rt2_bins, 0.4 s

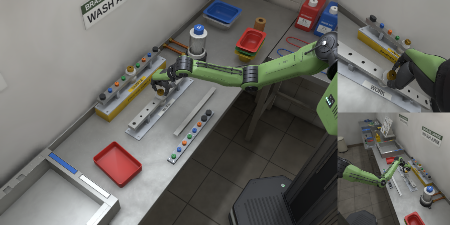R 622 -406 97, 0 0 -100, 74 -67 0, 22, tips 15 21 124, 17 71 126, 6 45 69, -10 42 61. Base. Camera 737 567 1183, -10 -61 -79, -99 14 1

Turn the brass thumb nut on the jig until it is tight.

0 128 128 128 128 128 128 246 122 138 128 135 117 127 128 128 128 128 128 128 128 128 128
